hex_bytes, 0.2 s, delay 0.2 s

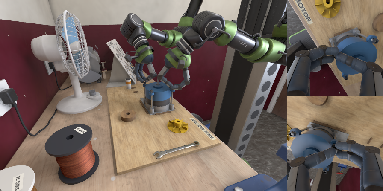R 1 208 553, 2 100 -4, -63 4 78, 0, tips 0 -7 127, 12 9 131, -12 9 131. L 107 211 483, -9 100 2, -98 -9 17, 0, tips 0 10 127, 12 -1 128, -12 -9 131. Base. Camera 322, -2 44 90, 100 3 0

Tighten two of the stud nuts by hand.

8057E78047FB84FD2AFFF80081D7F68007EA7EA8007E77F37F0826805802772D1FFF8800800800800800800800800800800800800
